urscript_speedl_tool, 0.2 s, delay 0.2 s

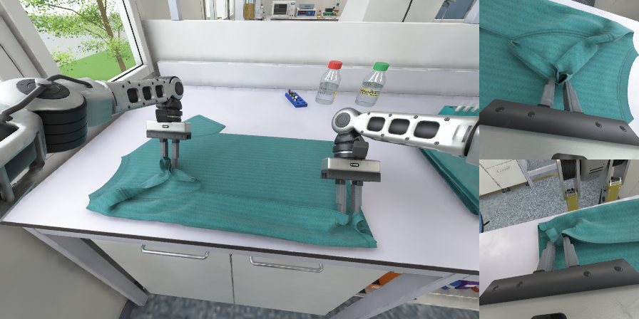R 246 371 241, -7 68 -73, -99 0 10, 17. L -203 371 404, -6 85 -52, -99 0 10, 17. Base. Head 6 41. Camera 397, 0 66 75, 100 0 0

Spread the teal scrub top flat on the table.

speedl(in_tool([-0.034, -0.009, -0.031, -0.01, -0.25, -0.01]), a=5) # right
rq_move(194) # right
speedl(in_tool([-0.050, 0.002, -0.023, 0.00, -0.33, 0.00]), a=5) # left
rq_move(194) # left
set_base([0.000, 0.000, 0.00])
set_head([0.00, 0.00])
